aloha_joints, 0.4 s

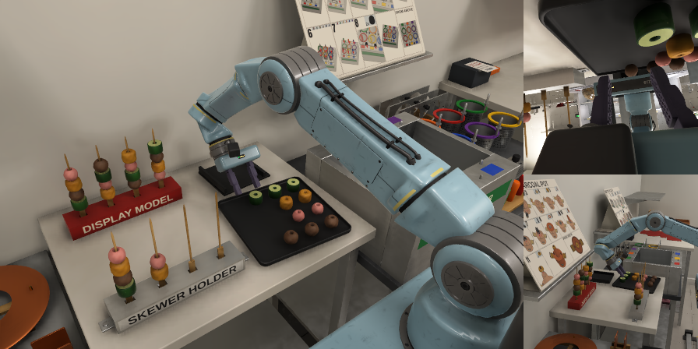R joints -6 65 -2 64 -32 112 -34, 594 59 66, -65 0 -76, 0 -100 0, 41. Torso joints 575. Base. Camera -94 481 669, 67 -47 -57, -57 -82 0
[-0.105, 1.134, -0.036, 1.108, -0.552, 1.957, -0.590, 0.57, 0.575, 0.000, 0.000, 0.000]

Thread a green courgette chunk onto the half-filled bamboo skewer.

[-0.066, 1.184, -0.048, 1.007, -0.610, 2.032, -0.665, 0.57, 0.575, 0.000, 0.000, 0.000]
